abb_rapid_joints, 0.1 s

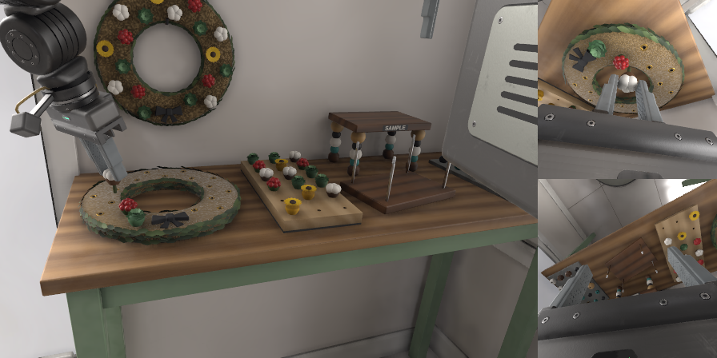R joints 144 -5 -131 104 -33 43 -159, 457 -14 334, 0 0 -100, 0 100 0, 110. L joints 100 79 -115 101 -55 5 74, 471 513 103, 27 -22 -94, 63 78 0, 27. Torso joints 743. Camera -120 323 328, 92 -10 -37, -8 -100 5
T_ROB_R: MoveAbsJ [144.3,-4.8,-131.3,103.8,-32.6,43.0,-159.2], vmax, fine, tool0;
T_ROB_R: g_MoveTo 110.0;
T_ROB_L: MoveAbsJ [99.9,78.6,-114.8,101.1,-55.5,5.0,73.8], vmax, fine, tool0;
T_ROB_L: g_MoveTo 27.2;
Set_torso [743.3];

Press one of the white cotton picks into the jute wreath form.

T_ROB_R: MoveAbsJ [144.3,-4.7,-131.4,103.8,-32.6,42.9,-159.3], vmax, fine, tool0;
T_ROB_L: MoveAbsJ [99.2,79.3,-114.8,97.0,-55.5,7.2,68.7], vmax, fine, tool0;
T_ROB_L: g_MoveTo 18.6;
